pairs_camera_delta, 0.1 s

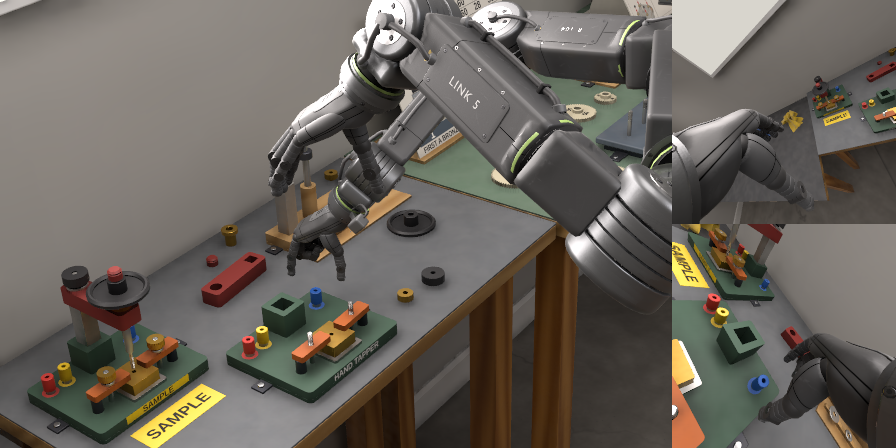R -31 75 1747, 4 87 48, -96 -9 25, 46, tips 13 0 104, 13 80 106, 5 37 63, -8 34 55, -18 33 50. L -6 -44 1155, 7 86 50, 96 7 -26, 81, tips 13 10 103, 18 -89 104, 3 -90 105, -11 -90 102, -24 -88 86. Base. Camera 1010, -7 -86 -50

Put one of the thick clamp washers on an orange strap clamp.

R: position x=+3 y=-24 z=+26 rotation rx=+0.9 ry=+9.2 rz=+5.0 grip=-15 thumb thumb_x=+0 thumb_y=+13 thumb_z=+0 index index_x=+0 index_y=-9 index_z=-1 middle middle_x=+0 middle_y=+0 middle_z=+0 little little_x=+0 little_y=+0 little_z=+0 | L: position x=+0 y=-1 z=+0 | base forward=+0 left=+0 turn_left=+0.0
